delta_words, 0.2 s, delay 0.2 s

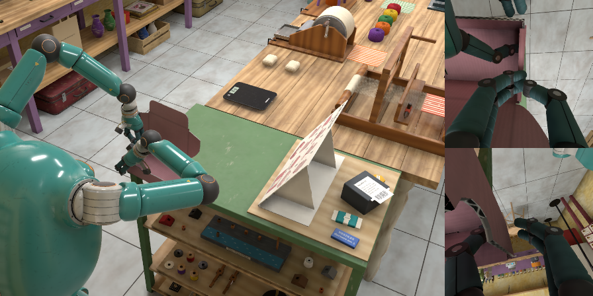R -353 1179 1301, -55 80 24, -57 -15 -81, 45, tips 0 -59 146, 12 1 142, -12 5 144. L -309 1130 1391, 6 100 0, -82 5 58, 0, tips 0 1 138, 12 4 141, -12 4 141. Base. Camera 2057, 1 63 77, 100 -2 0

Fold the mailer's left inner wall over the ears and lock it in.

R left 1 down 11 near 1 tipnear 3 ccw 1 tipleft 1 close 2t500501502i500501501m500500500 L up 8 tipnear 1 cw 1 tipright 1 open 29t500531508i500463507m500464506 B500500500
